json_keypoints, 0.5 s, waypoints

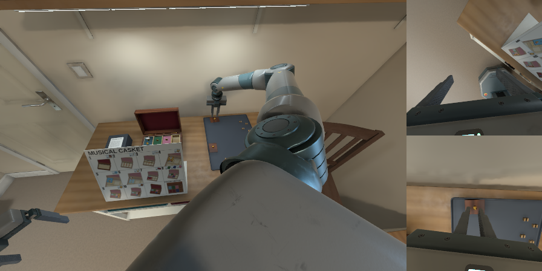R 512 -682 66, 5 -6 -100, -77 -64 0, 25. L 529 288 190, 0 0 -100, 0 -100 0, 128. Base. Head -50 52. Camera 104 -61 769, 39 -47 -79, -77 -64 0
{"right": {"points": [506.1, -674.0, 185.5, 529.6, -667.3, 65.9, 495.4, -695.9, 65.9]}, "left": {"points": [529.6, 287.7, 309.8, 529.3, 213.6, 189.9, 529.4, 361.6, 189.7]}, "base": [0.0, 0.0, 0.000], "head": [-0.871, 0.908]}

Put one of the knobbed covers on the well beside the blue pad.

{"right": {"points": [504.2, -674.3, 149.2, 529.4, -670.1, 29.9, 495.2, -698.6, 30.0]}, "left": {"points": [529.6, 288.2, 309.7, 529.4, 213.9, 189.9, 529.5, 361.9, 189.5]}, "base": [0.0, -0.3, 0.000]}
